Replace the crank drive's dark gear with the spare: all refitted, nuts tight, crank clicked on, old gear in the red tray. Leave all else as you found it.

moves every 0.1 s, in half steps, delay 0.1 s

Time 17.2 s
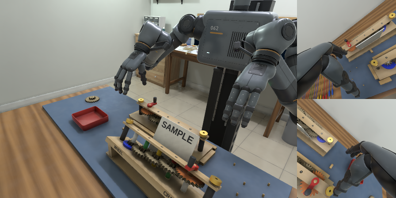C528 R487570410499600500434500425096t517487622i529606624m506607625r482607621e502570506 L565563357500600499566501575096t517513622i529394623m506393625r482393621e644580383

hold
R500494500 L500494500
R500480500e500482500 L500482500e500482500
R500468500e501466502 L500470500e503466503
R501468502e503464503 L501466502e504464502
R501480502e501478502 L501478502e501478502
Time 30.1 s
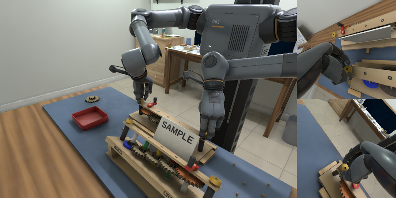C528 R494589422500600499553500585023t517526624i525566624m506565624r487542557e490514482 L547589365499600501532500595023t516474624i525434624m506434624r487458557e636518352

R501498501500608500500t500495499i501506500m500506500r500499505e486500551 L506498503500610500500t501506500m500494500r500501505e592452507
R500498500500610500500t500496500r500499505 L504498501500610500500t501504500i500496500r500501507
R500500500499608499500t499498500r500499506e486490576 L503498500501606501500r500502506
R499500501499596499500m500501501r500500505 L503500500501596501500r500500505
R499500501499584499500t500501500 L503500500501584501500r500500503
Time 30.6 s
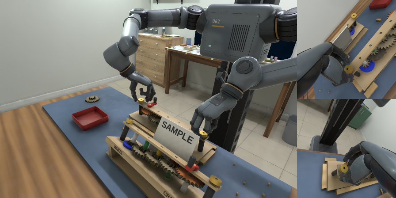C528 R494589422500600499600501503033t517521623i526572624m506571624r487540564e486513499 L548589366500600500596500526033t517478623i526429624m506428625r487460564e653506355

R499500501499576499500t500501500r500500502 L503500500501576501500
R499500501500562500500i500500501e502482552 L500498500501562501500r500500501e469442500
R499500501500550500500 L499498499501550501500
R499500501499546499500 L499498496500546500500e463464500
R500500503499546499500 L500500497499544499500
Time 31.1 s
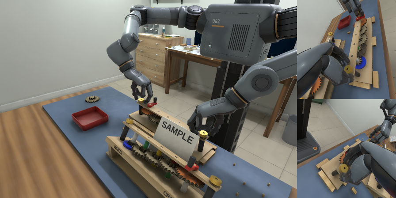C528 R494589422499600499586500449033t517522623i526572625m506571625r487540566e487509512 L548589365499600500596501471033t517479623i526429624m506428625r487460566e647494355

R500500500500552500500 L501500501500550497500
R500500500500560500500e509470540 L501498501501562499500
R500500500499566501500 L500500503501570499500
R499500499499566501500e510460527 L500500503500568500500
R500500500500560500500 L501500501501560499500
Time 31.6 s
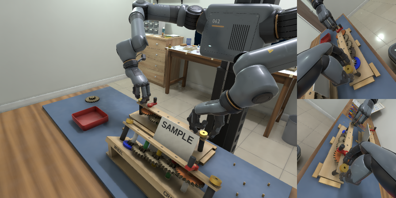C528 R493589421499600499545500411033t517522623i526572625m506571625r487540566e489501522 L548589366499600499565500424033t517479623i526429624m506428625r487460566e640501353

R501498501500554500500 L500500500501554499500
R501500501497552500500 L500502500500552500500
R503500500497554500500 L500500500500556500500
R503502500500562500500 L501500499499562499500
R500502500500568500500e501538516 L499500499499566499500e442516504
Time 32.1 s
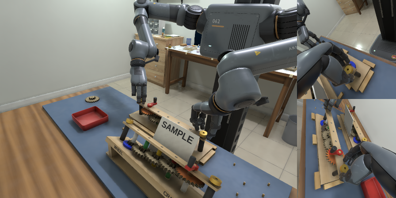C528 R494589422499600500494500400033t517522623i526572625m506571625r487540566e490504528 L548589365499600500517500401033t517479623i526429624m506428625r487460566e629507352

R499500499499574501500 L499502499500574500500
R499500499499588501500 L501502499499588499500e426510511
R499500499499602501500 L501502499499602499500
R499500499499610501500e483544435 L499500499499608499500e429504520
R499500499500610500500 L497502500497608500500
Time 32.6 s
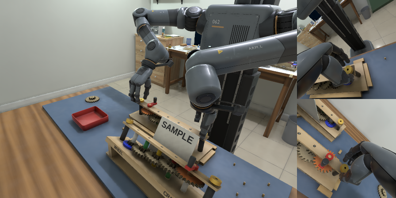C528 R493589422499600499420499440033t517522623i526572625m506571625r487540566e488515521 L548589365499600501437500423033t517479623i526429624m506428625r487460566e611510356

R499502499501608501500 L499502499497608500500
R503502500501596501500 L500502500497596500500e469494511
R503500500503562500500 L500502500497562500500
R501500501503528500500 L499500501499528499500
hold
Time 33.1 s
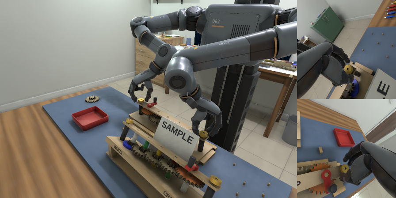C528 R493589422499600499400499505033t517522623i526572625m506571625r487540566e488525505 L548590365499600500402500481033t517479623i526429624m506428625r487460566e603510359

L500500500
hold
hold
hold
R503500500i500497499m500498499 L501500499499500501500t500499500m500501500
Rt500506500i499493499m500494499 L500500497t500493500i499505500m500507500
